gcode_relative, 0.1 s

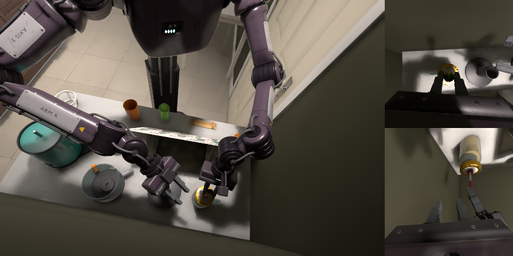R 555 -145 1018, 72 43 -55, -58 80 -13, 32. L 576 -45 970, 31 -26 -91, -64 -77 0, 24. Base. Camera 610 -202 1606, -40 27 -88, 37 92 11

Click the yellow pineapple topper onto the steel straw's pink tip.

T2 G91 G1 X-0.1 Y-0.1 Z-2.0 A0.0 B0.0 C0.0 S0.3
